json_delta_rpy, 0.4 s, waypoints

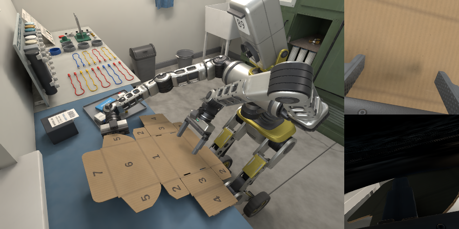R 644 -115 846, 18 97 -17, -98 18 0, 0. L 396 0 845, 59 1 -80, 0 -100 -1, 100. Base. Camera 700 422 1428, -38 -67 -64, -86 50 -2

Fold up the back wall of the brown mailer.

{"right": {"position": {"x": -5.5, "y": -1.4, "z": 6.0}, "rotation": {"roll": 0.4, "pitch": -0.1, "yaw": 0.7}}, "left": {"position": {"x": 28.5, "y": -2.8, "z": -38.0}, "rotation": {"roll": -0.1, "pitch": -15.3, "yaw": -0.5}}, "base": {"forward": 0.1, "left": 0.1, "turn_left": 0.0}}
